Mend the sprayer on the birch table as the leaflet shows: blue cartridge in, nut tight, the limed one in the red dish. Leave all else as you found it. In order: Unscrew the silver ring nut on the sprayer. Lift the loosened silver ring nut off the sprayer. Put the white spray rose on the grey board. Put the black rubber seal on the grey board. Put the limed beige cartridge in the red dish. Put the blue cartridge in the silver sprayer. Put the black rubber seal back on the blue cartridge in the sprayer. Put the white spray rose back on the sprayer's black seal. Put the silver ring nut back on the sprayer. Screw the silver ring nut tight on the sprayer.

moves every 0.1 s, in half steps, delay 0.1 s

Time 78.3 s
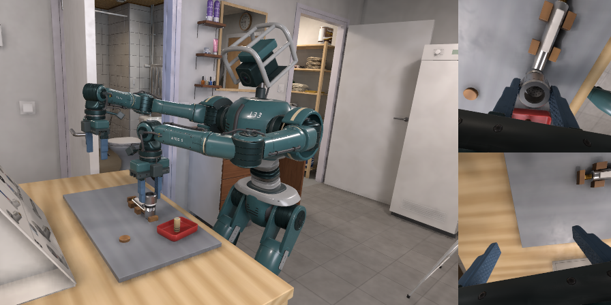C513 R389580517500600500571500429110e411537587 L446601477500600500571500570043e516548449

L500504500
L500506500
L500506500
L500510500
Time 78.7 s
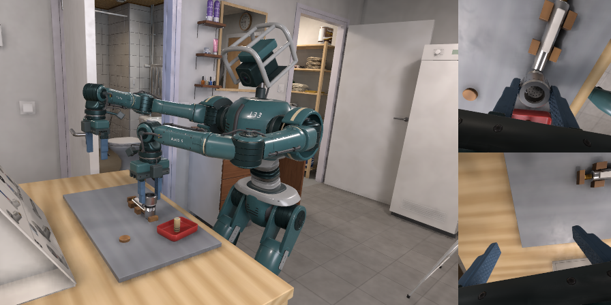C513 R389580517500600500571500429110e411537587 L446602477500600500571500570043e516548449

L500510500
L500510500
L500508500
L500508500
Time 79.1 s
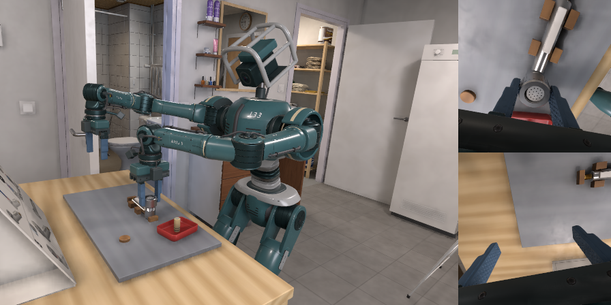C513 R389580517500600500571500429110e411537587 L446604477500600500571500570043e516549449

L500506500
L500508500
L500508500500502500500
L500506500500516500500
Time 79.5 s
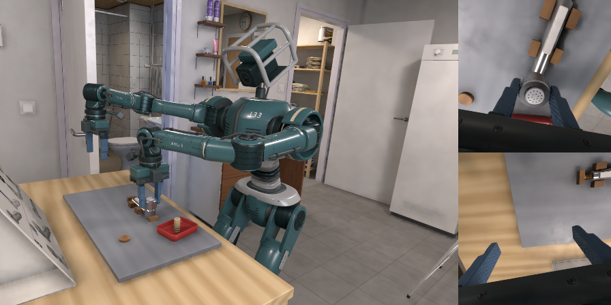C513 R389580517500600500571500429110e411537587 L446605477500600500571500570043e516550449

L500504500500530500500
L500504500500538500500
L500504500500538500500
L500504500500538500500
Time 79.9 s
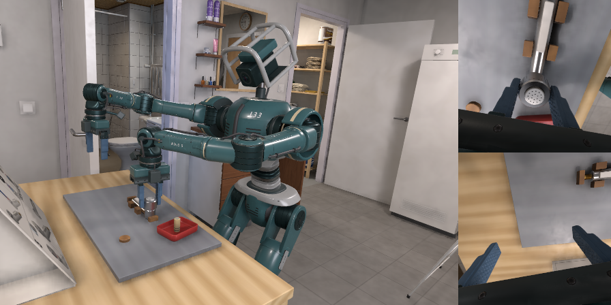C513 R389580517500600500571500429110e411537587 L446605477500600500584500554043e516550449

L500504500500536500500
L500504500500524500500
hold
hold
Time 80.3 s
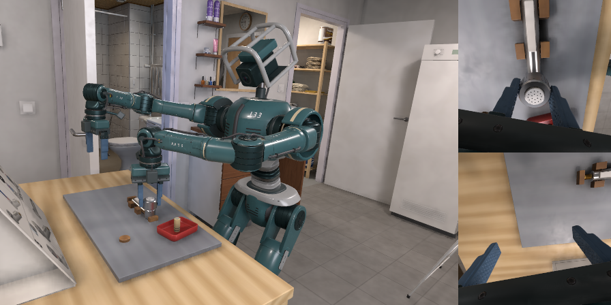C513 R389580517500600500571500429110e411537587 L446605477500600500593500536043e516550449

L500504500500516500500
L500502500500538500500
L500502500502568501500
L500502500502594501500e498494499
